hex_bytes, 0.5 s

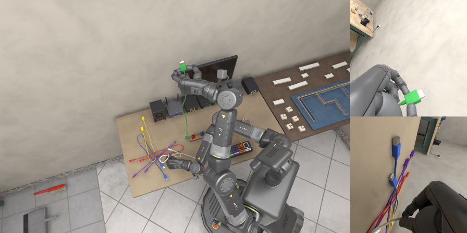R -88 1396 477, -38 45 81, -90 1 -43, 0, tips 16 39 126, 17 53 126, 6 45 63, -10 43 56, -22 42 51. L 4 674 578, -28 14 95, 96 -7 29, 8, tips 19 -30 107, 18 -61 109, 7 -45 63, -10 -43 56, -22 -42 51. Base. Camera 1461, -3 88 48, 100 4 0

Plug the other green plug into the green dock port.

84DD008385C07F46E4FEB8008008008008008008008008008008008008008008008017FB7F9800800800FFF7F08017FA8097FF7F4800800800800800800800800800800800800
